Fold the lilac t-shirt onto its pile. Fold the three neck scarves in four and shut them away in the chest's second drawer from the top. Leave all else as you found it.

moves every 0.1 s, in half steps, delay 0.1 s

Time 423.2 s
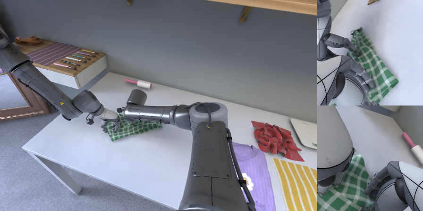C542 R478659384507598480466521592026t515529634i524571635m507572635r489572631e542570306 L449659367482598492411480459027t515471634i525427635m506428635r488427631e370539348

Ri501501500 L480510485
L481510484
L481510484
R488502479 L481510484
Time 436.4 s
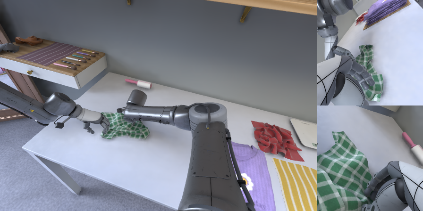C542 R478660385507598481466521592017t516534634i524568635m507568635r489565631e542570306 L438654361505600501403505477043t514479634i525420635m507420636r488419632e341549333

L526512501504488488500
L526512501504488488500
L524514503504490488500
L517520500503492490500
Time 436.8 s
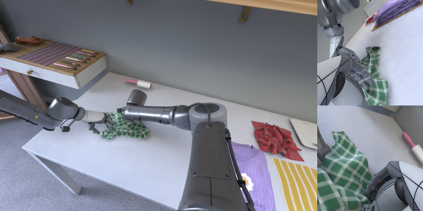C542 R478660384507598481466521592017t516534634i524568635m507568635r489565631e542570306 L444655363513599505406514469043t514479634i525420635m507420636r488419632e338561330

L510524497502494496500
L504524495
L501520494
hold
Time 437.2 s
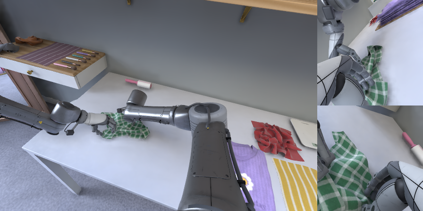C542 R478660384507598480466521592017t516534634i524568635m507568635r489565631e542570306 L446659364516599506408517466043t514479634i525420635m507420636r488419632e338569327

hold
Lt500499501
hold
hold
L496512491
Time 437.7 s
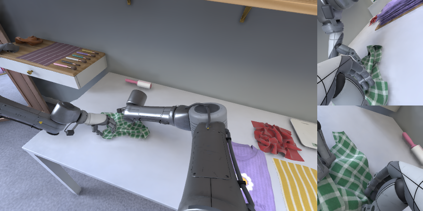C542 R478660384507598480466521592017t516534634i524568635m507568635r489565631e542570306 L446659364516599506408517466043t514479634i525420635m507420636r488419632e338570327

L491512487
L486512483
L483510480
L479510478t499505501
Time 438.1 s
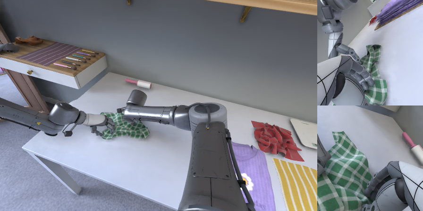C542 R478660384507598480466521592017t516534634i524568635m507568635r489565631e542570306 L443659362516599507408517466038t515474634i525420635m507420636r488419632e336570325

L479510478t499507501
L479508478
L479510478t499509500
L479510478t499509500
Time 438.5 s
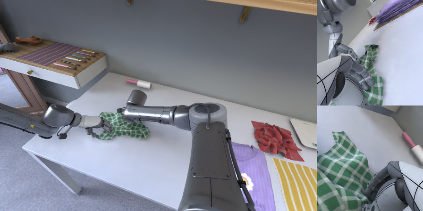C542 R478660384507598480466521592017t516534634i524568635m507568635r489565631e542570306 L440659359516599507408517466039t514475634i525420635m507420636r488419632e333570323

L481510480t498509500
L487512485498500504500t499509501e537488538
L493512490495500511500e556474558
L498514494493500515500e568468567
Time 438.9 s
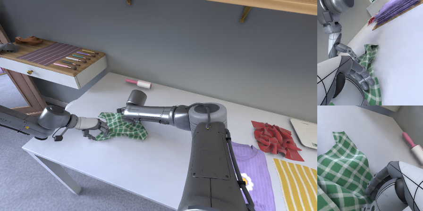C542 R478660384507598480466521592017t516534634i524568635m507568635r489565631e542570306 L437659357513599505407514466041t514477634i525420635m507420636r488419632e332566323

L500514493493500515500t498509501
R491504480497496500500 L498514494495500513500t498509501
L495514493495500511500
Lt498510501
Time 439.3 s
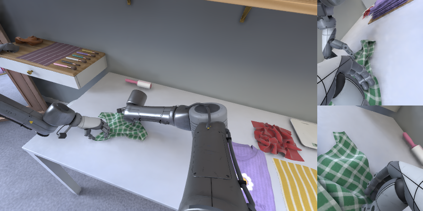C542 R478660384507598480466521592017t516534634i524569635m507568635r489565631e542570306 L437660357504600502406505465041t514477634i525420635m507420636r488419632e337560329

R490506483
hold
hold
hold
Lt498510501
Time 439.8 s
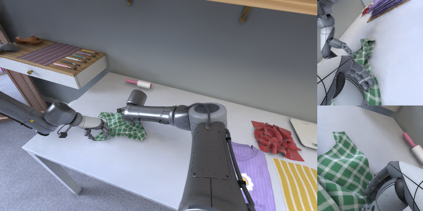C542 R478660384507598480466521592017t516534634i524568635m507568635r489565631e542570306 L437660357503600501406503465043t514479634i525420635m507420636r488419632e339558331

Lt500500501i500504500m500504500r500504500
L493512493t501496500i500505500m500506500r500505500
L491512491t501495500i500505500m500506500r500505500
L491512491t501495500i500505500m500506500r500505500
Lt501496500i500505500m500506500r500505500
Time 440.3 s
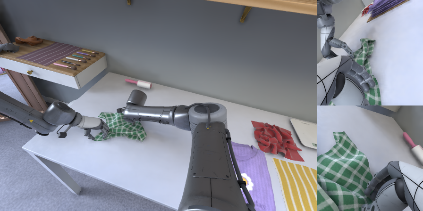C542 R477660384507598480466521592017t516534634i524568635m507568635r489565631e542570306 L437660357503600501406503465035t514476634i525425635m507425636r488424632e339558331

L494510492t501496500i500505500m500506500r500506500
L494510492t501495500i500505500m500506500r500506500
L493510490t501495500i500505500m500506500r500506500
Lt501495500i500505500m500506500r500506500
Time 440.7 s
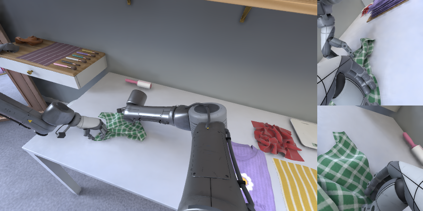C542 R478660384507598480466521592017t516534634i524568635m507568635r489565631e542570306 L436660356503600501406503465024t515472634i525431636m507433636r488431632e338558330

R491504480 L494510492t501495500i500506500m500506500r500506500
L494510492t501495500i500506500m500506500r500506500
L494510492t501494500i500506500m500506500r500506500
L494510492t501494500i500506500m500507499r500506500
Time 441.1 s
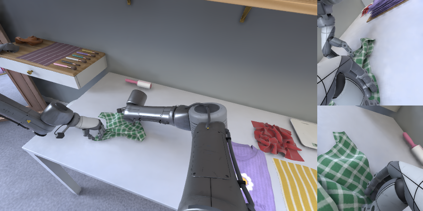C542 R478660384507598480466521592017t516534634i524568635m507568635r489565631e542570306 L435660356503600501406503465012t516467635i525438636m507440636r489438632e337558329

L493510490t501493500i500506500m500507499r500506500
Lt501493499i500507499m500506499r500506499
L496510491t501493500m500503500
L496510491t501493500
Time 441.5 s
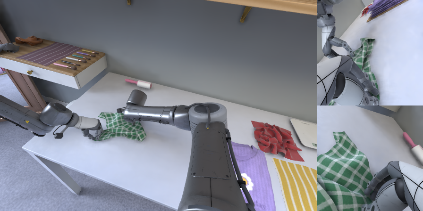C542 R478660384507598480466521592017t516534634i524568635m507568635r489565631e542570306 L434660356503600501406503465000t516462635i525445636m507448635r488446632e336558329

Lt501493500r500501500
Lt501492499
Lt502488497i499505498m499503498
Lt503473489i496513494m499507496
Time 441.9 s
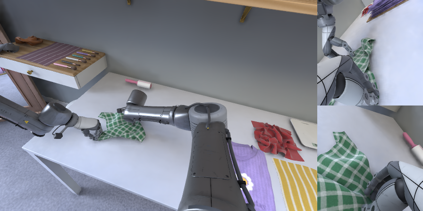C542 R478660384507598480466521592017t516534634i524568635m507568635r489565631e542570306 L433660356503600501406503465000t517458636i525447635m507448636r489448631e336558328

Lt505460479i493521489m499512493
Lt506457475i493524487m499512492
L498508494t506460476
L498502494t505463478m500505497
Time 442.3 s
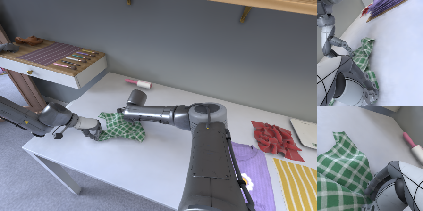C542 R478660384507598480466521592017t516534634i524568635m507568635r489565631e542570306 L433660355503600501406503465000t518451634i526446636m505455632r489449631e336558328

L498494494t505464478
L495486493t505464478
L491482491t505464478
L483482490500500503500t505464478
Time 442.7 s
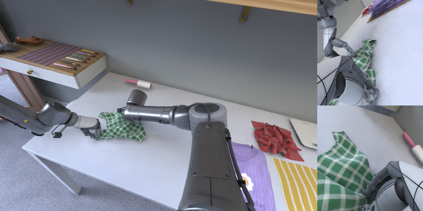C542 R478660384507598480466521592017t516534634i524568635m507568635r489565631e542570306 L433658355503600501406503465000t519450633i526445636m506458630r489449631e335556328

L479486491498500504500t499504501i498502499m501488505r500496500
L477488492i498501499
L479488491
L481492491500500503500t502491497i498508497m500495502
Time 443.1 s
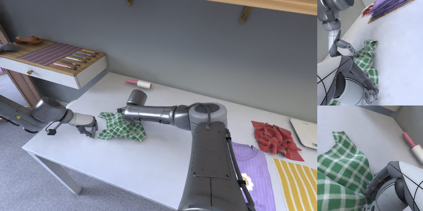C542 R478660384507598480466521592017t516534634i524568635m507568635r489565631e542570306 L429653355502600501406502465000t518452634i526443636m506453632r489446631e333550326

L487496492t502489495i498510496m500496502
L493502493t501494497i498508497m500495502
Lt500500499i499505498m500494503
Lt500501500i499504499
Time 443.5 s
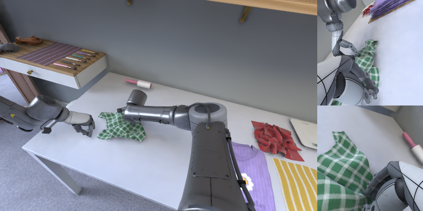C542 R478660384507598480466521592017t516534634i524568635m507568635r489565631e542570306 L426651355501600501406501465000t519450633i526442636m506452632r488445631e331547325

L500506493498500501500
Lm500494503
Li499503499
R488502479m500501500 L498506494t500501500m500493503
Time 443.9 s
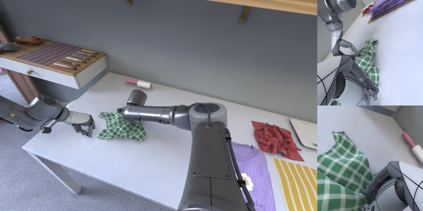C542 R478660384507598480466521592017t516534634i524568635m507568635r489565631e542570306 L426651355500600500406500465000t518451633i526442637m506451632r488445631e331546325

R489494481t499495501i501506501m500505501r500505500 L490504500t498510501i500495501m500487504r500492501
R489482481t498489501i501511501m500511501r500511500 L483500507t496523501i501482501m500480504r500483501
R489468481t498486500i500512500m500513500r500516500 L475496513t495529500i501477501m500473502r500474500
R489460478t498489500i500509500m500510500e470488514 L467496519i500480499m500483500r500481499
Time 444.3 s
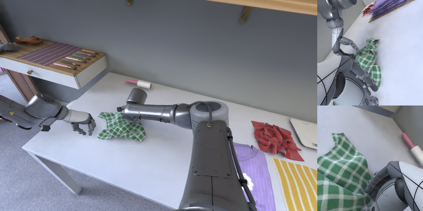C542 R478657384507598480466521592033t515527635i525576636m507576636r489572631e543569306 L424650357500600500406500465018t516467634i527431638m506434636r488432632e331545324

R487464472500498500500t499494499r500508500e475492510 L466496524i498489498m500487499r500489499
R485474469503498500500e479502508 L470496526
R483486458506498501500 L471496528498498501500
R480492451507498503500 L474496529500496500500t500500501
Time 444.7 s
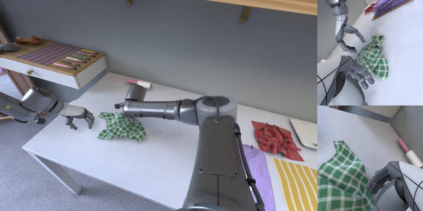C542 R476649380506599484466517593048t513519634i525583636m507583636r489583631e547564306 L416648365500600500407500464051t513483633i525416636m506417636r488417631e329539322

R478494449508498504500 L474496529500496500500t500499501i500501500m501500500
R481496452507500503500 L472498530500496500500t500498501
R479498453507500503500 L473496531498496501500
R478500455507500503500e489524498 L476498529498496501500t500499500
